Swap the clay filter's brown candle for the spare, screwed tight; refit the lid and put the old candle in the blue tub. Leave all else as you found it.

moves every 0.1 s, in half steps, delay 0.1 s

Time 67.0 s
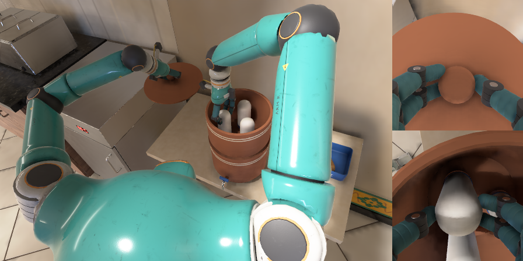C548 R504650400500600501563499577041t500471644i512529646m488528646e540553346 L459627438526574562592500461027t500523645i512479645m488479646e373600382

R499502499500608500500e501506504
R499502499500600500500e500504503
R499502499500582500500e508512506
R499502499499558501500t500520494i500484496m500484495e515514505
R499504499499530501500t500503500i500497500m500497500
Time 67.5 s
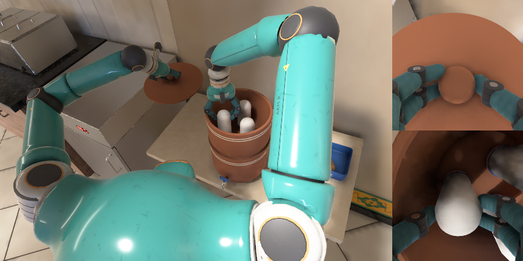C548 R504650400500600500600500500041t500471644i512529646m488528646e541554347 L459627438526574562592500461027t500523645i512479645m488479646e373600382

Rt500499500i500501500m500501500
Rt500498499i500503500m500503500
hold
Ri500502500m500502500
R496500498500490497500
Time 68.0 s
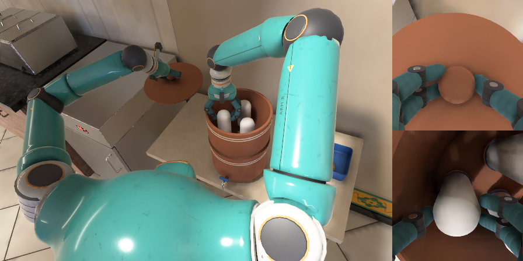C548 R504650400499600500600501492046t500468644i512531646m488531646e543555347 L459627438526574562592500461027t500523645i512479645m488479646e373600382

R496492498500466497500
R494488497500438497500
R496488498499410499500
R499492499500394500500e520520503
R500494500500390500500e521520502
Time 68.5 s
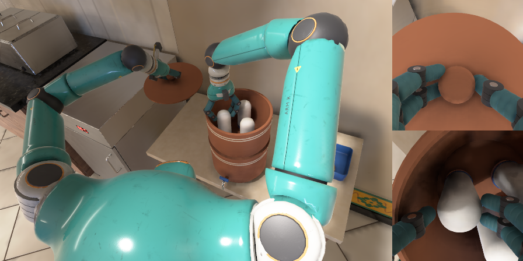C548 R504648400500600499590500544048t500468644i512533646m488532646e546558347 L459627438526574562592500461027t500523645i512479645m488479646e373600382

R500496500500390500500
R501502499499390501500t500499501m500501500e520526506
R501498499499390501500
R500496497499390501500t500499501i500500501e514518503
R500498497499390501500t500499501
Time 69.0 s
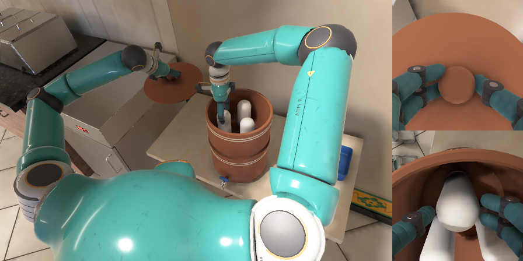C548 R504648400500600500506500600049t500467645i512533646m488532646e552564348 L459627438526574562592500461027t500523645i512479645m488479646e373600382

R500498500499388501500e511520503
R500498500499390501500m500501501
R499498499500390500500i500501500
R500500497500390500500e511518503
R499498499499390501500
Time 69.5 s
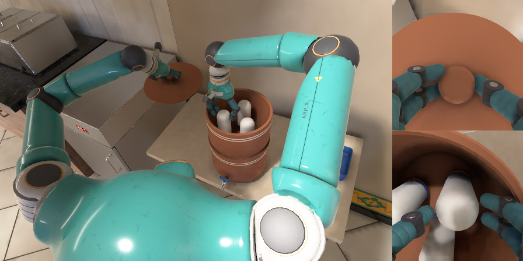C548 R504647400500600500416500555050t500466645i512531647m488534647e555570349 L459628438526574562592500461027t500523645i512479645m488479646e373600382

R496498498499388501500e506516503
R496498498500388500500i500504500
R496498498500390500500i500502500e504514502
R497500497499390501500
R497498497499388501500m500504500e504512502
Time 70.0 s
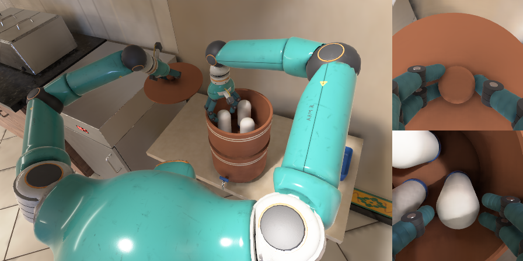C548 R504647400500600500411500454050t500466645i512534647m488531647e557574350 L459627438526574562592500461027t500523645i512479645m488479646e373600382

R500498497500388500500
R499498499500390500500m500501500
R501504499500390500500e503516503
R501508499500398500500
R499508499500416500500
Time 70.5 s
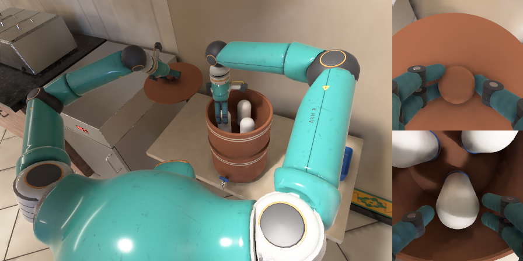C548 R504647400500600500495500400051t500466645i512534647m488534647e559579350 L459627438526574562592500461027t500523645i512479645m488479646e373600382

R499508499500442500500t500505500i500495500m500495500
R501506499500472500500
Rt500505500i500495500m500495500
R500502497t500499500i500499500m500494500
Rt500510497i500492498m500492498
Rt500524492i500482495m500483495
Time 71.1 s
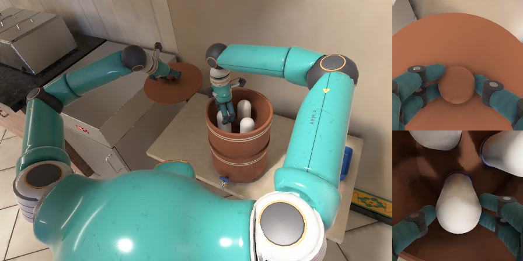C548 R504649400500600500530500405045t500468646i512531647m488530647e560582351 L459627438526574562592500461027t500523645i512479645m488479646e373600382

Rt500535485i500474491m500475491
hold
Rt500534486i500474492m500474492
R499500499500508500500m500474491e497492500
R500500500500532500500e497490500
R500500500501560499500
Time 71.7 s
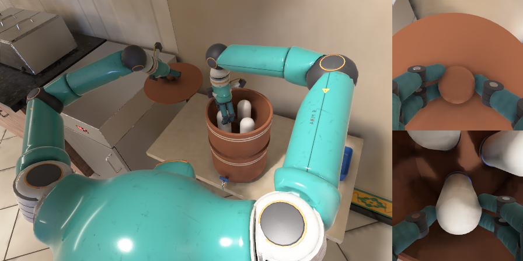C548 R504649400500600500528500404041t500471645i512529646m488528646e559581351 L459627438526574562592500461027t500523645i512479645m488479646e373600382

R500500500501586499500
R500500500503604500500e497486497
R501500499503610500500
R501500499501610499500e496484498
R500500500501608499500
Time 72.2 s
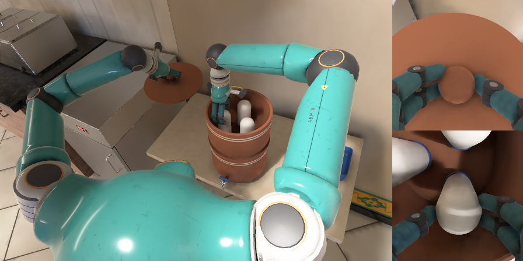C548 R504649400500600500449500414041t500471645i512529646m488528646e559578350 L459627438526574562592500461027t500523645i512479645m488479646e373600382

R499500499501610499500e493484498
R500500497501610499500
R499500499501610499500e492480497
R499500499501610499500
R499500499500610497500
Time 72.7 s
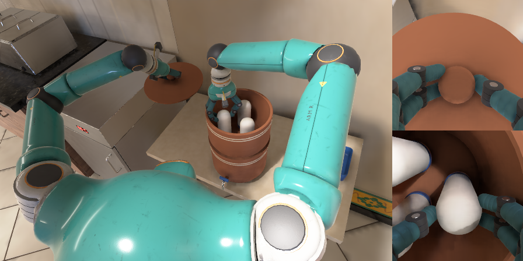C548 R505649400499600500400499501041t500471645i512529646m488528646e557574350 L459627438526574562592500461027t500523645i512479645m488479646e373600382

R499500499500610497500e486480500
R499500499502610496500
R499500499500610497500e483478500
R499500499500610497500
R499500499500610497500
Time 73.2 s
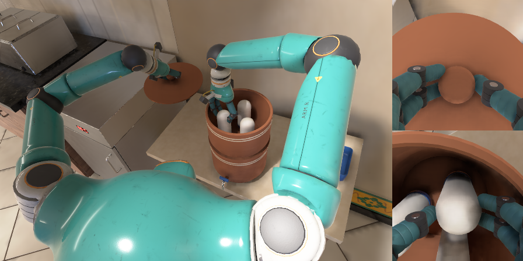C548 R504649400499600500450499587041t500471645i512529646m488528646e555569349 L459627438526574562592500461027t500523645i512479645m488479646e373600382

R499500499499610499500e483480500
R499502499499610499500
R499502499501610499500e480478499
R500502500501610499500
R500502500499610499500e477480499
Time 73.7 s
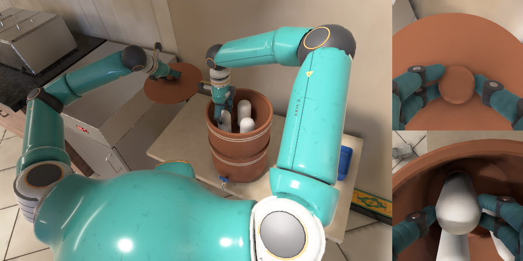C548 R504649400500600501550500586041t500471645i512529646m488528646e551563348 L459627438526574562592500461027t500523645i512479645m488479646e373600382

R500502500500610500500
R500502500500602500500e477480497
R501502499500582500500
R501502499500558500500t500521494i500484496m500484496
R501502499499528499500t500504500i500497500m500497500
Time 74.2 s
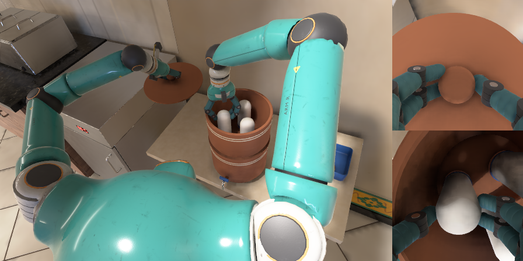C548 R504649400500600500600500509041t500471645i512529646m488528646e545557347 L459627438526574562592500461027t500523645i512479645m488479646e373600382

Rt500499500i500501500m500501500
R501502499500500500500t500498500i500502500m500502500
Rt500498500i500503500m500503500
hold
hold
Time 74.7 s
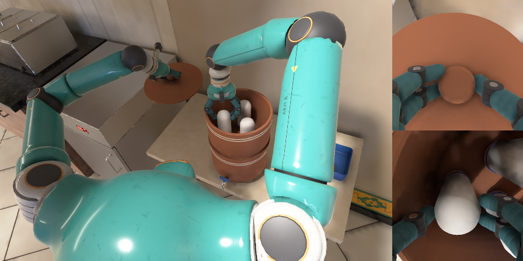C548 R504649400500600500600500496046t500467645i512531646m488531647e544557347 L459628438526574562592500461027t500523645i512479645m488479646e373600382

Rt500499499
R499498499500490500500
R499492499500466500500
R499486499500438500500
R501488499500412500500m500501500e513510502
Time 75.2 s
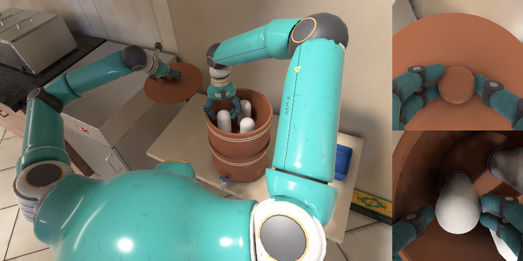C548 R504648400499600500599501514049t500466644i512533647m488532647e546558347 L459627438526574562592500461027t500523645i512479645m488479646e373600382

R500492500500396500500t500500501e514514503
R499498499500392500500i500501500e518522505
R501498499500390500500m500501500
R501496499499390501500e517522503
R500500497499390501500t500499500
